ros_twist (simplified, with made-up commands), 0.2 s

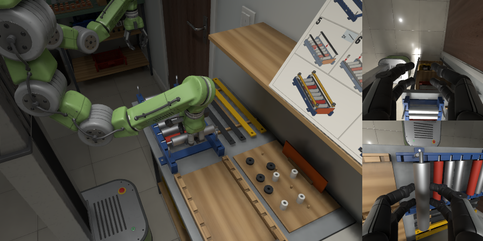R 438 -240 128, 0 29 -96, 1 96 29, 25, tips 18 -21 146, 18 20 146, -18 20 146, -18 -21 146. L 442 421 170, 0 0 -100, 100 0 0, 33, tips 18 25 147, 18 -25 147, -18 -25 147, -18 25 147. Base. Camera 190 -835 799, 25 69 -68, 92 -39 -5

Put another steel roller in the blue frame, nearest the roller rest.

right_twist: {linear: {x: 0.002, y: 0.109, z: -0.118}, angular: {x: 0.24, y: -0.01, z: 0.00}}
right_gripper: {position: 0.010}
right_thumb: {thumb_x: 0.000, thumb_y: 0.000, thumb_z: 0.000}
right_index: {index_x: 0.000, index_y: 0.000, index_z: 0.000}
right_middle: {middle_x: 0.000, middle_y: 0.000, middle_z: 0.000}
right_ring: {ring_x: 0.000, ring_y: 0.000, ring_z: 0.000}
left_twist: {linear: {x: 0.000, y: 0.002, z: -0.001}, angular: {x: 0.00, y: 0.00, z: 0.00}}
left_gripper: {position: 0.033}
left_thumb: {thumb_x: 0.000, thumb_y: 0.000, thumb_z: 0.000}
left_index: {index_x: 0.000, index_y: 0.000, index_z: 0.000}
left_middle: {middle_x: 0.000, middle_y: 0.000, middle_z: 0.000}
left_ring: {ring_x: 0.000, ring_y: 0.000, ring_z: 0.000}
cmd_vel: {linear: {x: 0.000, y: 0.000}, angular: {z: 0.00}}
